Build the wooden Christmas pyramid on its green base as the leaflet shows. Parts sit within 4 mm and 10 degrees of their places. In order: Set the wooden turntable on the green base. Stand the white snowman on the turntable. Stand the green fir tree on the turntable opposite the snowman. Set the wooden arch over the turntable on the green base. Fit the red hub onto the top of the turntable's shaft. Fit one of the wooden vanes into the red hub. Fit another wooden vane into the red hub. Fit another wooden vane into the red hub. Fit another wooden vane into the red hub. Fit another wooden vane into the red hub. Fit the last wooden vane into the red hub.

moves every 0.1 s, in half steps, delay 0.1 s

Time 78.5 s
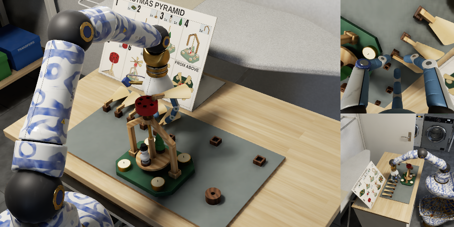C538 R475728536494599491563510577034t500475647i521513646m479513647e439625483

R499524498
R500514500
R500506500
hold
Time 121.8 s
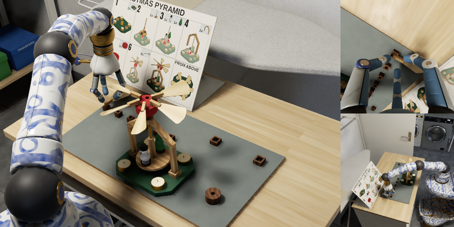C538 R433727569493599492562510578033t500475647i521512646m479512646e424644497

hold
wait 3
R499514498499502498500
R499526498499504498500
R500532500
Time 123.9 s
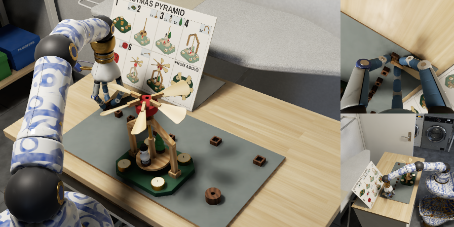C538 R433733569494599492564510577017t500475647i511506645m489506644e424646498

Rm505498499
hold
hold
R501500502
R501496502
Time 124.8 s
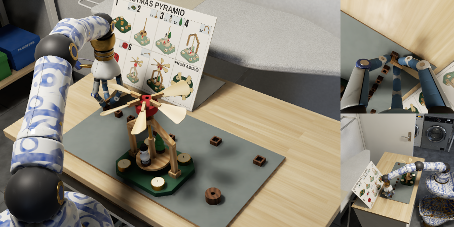C538 R434729569494599492564510577016t500475647i511505645m490504645e424644497

R508428486500496500500
R516414475500492500500
R522406462500488500500
R526406453500484500500
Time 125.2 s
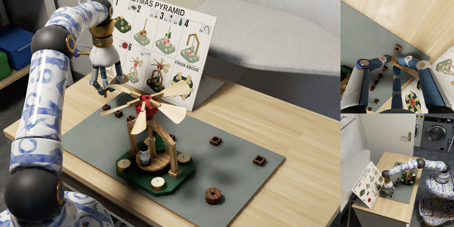C538 R436714566494600492561510579016t500475647i511505645m490504645e425633491

R532408447500480500500
R537412443499480498500
R538416437499480498500
R539420435500480500500
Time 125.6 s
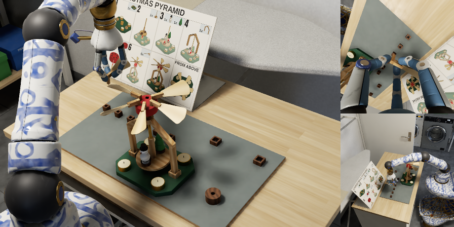C538 R443695555496600492550509586016t500475647i511505645m490504645e426618480

R543426430500480500500
R546432426499480498500
R547442421499480498500
R551450414500480500500
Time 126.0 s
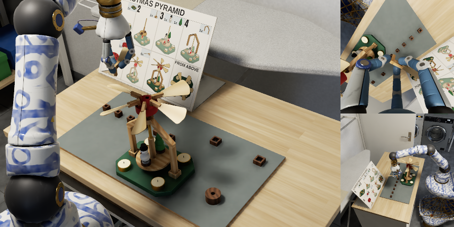C538 R452680540498600493536507593016t500475647i511505645m490504645e428607466

R554460412500480500500
R555470410500482500500
R557480409499482498500
R555484410499482498500
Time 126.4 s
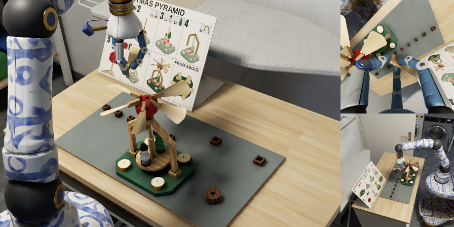C538 R463672522499600494523506597016t500475647i511505645m490504645e430599450

R548488422497488499500
R538492437498494501500
R526502460498496501500
R512508480
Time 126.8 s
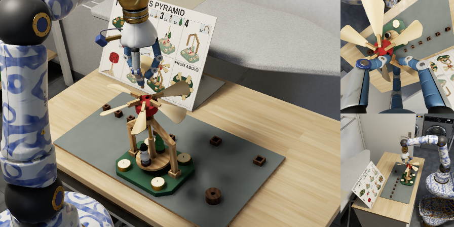C538 R472670507499600494516506599016t500475647i511505645m490504645e430596442

R504508495
hold
hold
R500500500
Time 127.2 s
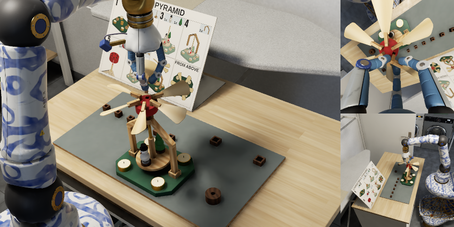C538 R473672505499600493515507599016t500475647i511505645m490504645e430596442

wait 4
R497504499498500497500
R496508500497498495500
R494512501496498493500
R496514500496498493500
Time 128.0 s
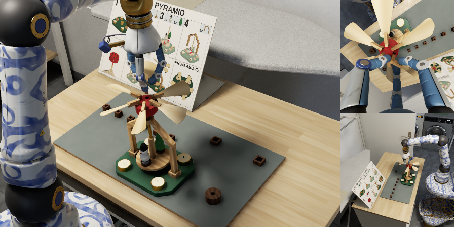C538 R473673505502600492514508599016t500475647i511505645m490504645e430596442

R500514500
R503514501
R503516498500502500500
R502518499500506500500
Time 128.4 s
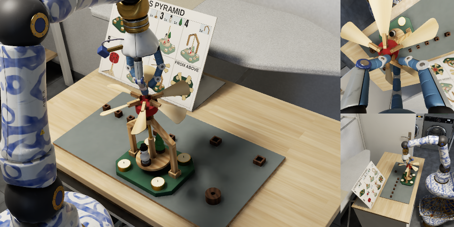C538 R473676505505599491514509599016t500475647i511505645m490504645e430596443

R500518500500508500500
R500516500500506500500
R500510500
hold
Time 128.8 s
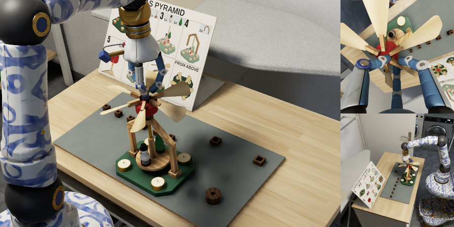C538 R473680505504599490518509598016t500475647i511505645m490504645e430597444

hold
hold
hold
hold
